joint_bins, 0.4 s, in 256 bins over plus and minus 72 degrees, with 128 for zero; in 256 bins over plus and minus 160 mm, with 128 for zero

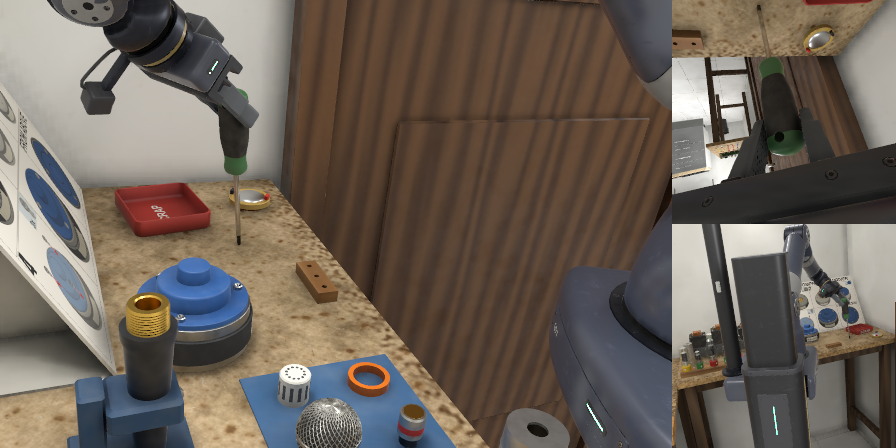R joints 10 56 61 -43 91 -51, 519 -230 180, -46 -61 -65, 79 -61 1, 34. Torso joints 518. Camera 401 495 392, -1 -91 -42, -99 -3 11

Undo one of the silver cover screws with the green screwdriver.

131 122 132 141 116 123 66 128
